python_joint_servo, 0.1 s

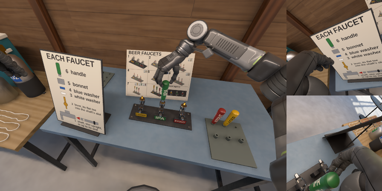R joints 89 46 -78 82 119 -82 -59, 481 -186 262, -1 -1 -100, -10 100 -1, 33, tips 14 23 124, 24 71 125, 6 71 125, -9 40 64, -21 39 57. L joints 88 61 -37 127 86 -115 57, 342 269 423, 0 0 -100, -100 0 0, 96, tips 15 12 123, 21 -106 124, 4 -106 125, -13 -107 122, -28 -104 102. Torso joints 385. Base. Head -9 45. Camera 72 -13 619, 69 -11 -71, -16 -99 0
right.servo_j([1.545, 0.799, -1.364, 1.427, 2.077, -1.425, -1.031])
right.gripper.move(0.033)
right.move_thumb(0.014, 0.023, 0.124)
right.move_index(0.024, 0.071, 0.125)
right.move_middle(0.006, 0.071, 0.125)
right.move_ring(-0.009, 0.040, 0.064)
right.move_little(-0.021, 0.039, 0.057)
left.servo_j([1.544, 1.071, -0.642, 2.224, 1.509, -2.000, 0.997])
left.gripper.move(0.096)
left.move_thumb(0.015, 0.012, 0.123)
left.move_index(0.021, -0.106, 0.124)
left.move_middle(0.004, -0.106, 0.125)
left.move_ring(-0.013, -0.107, 0.122)
left.move_little(-0.028, -0.104, 0.102)
torso.move(0.385)
base.move(0.000, 0.000, 0.000)
head.move(-0.163, 0.794)

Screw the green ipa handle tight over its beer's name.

right.servo_j([1.557, 0.652, -1.371, 1.214, 2.139, -1.703, -1.444])
right.gripper.move(0.028)
right.move_thumb(0.015, 0.027, 0.125)
right.move_index(0.024, 0.067, 0.125)
right.move_middle(0.006, 0.067, 0.125)
right.move_ring(-0.009, 0.040, 0.066)
right.move_little(-0.021, 0.039, 0.060)
left.servo_j([1.542, 1.073, -0.641, 2.227, 1.510, -1.999, 0.998])
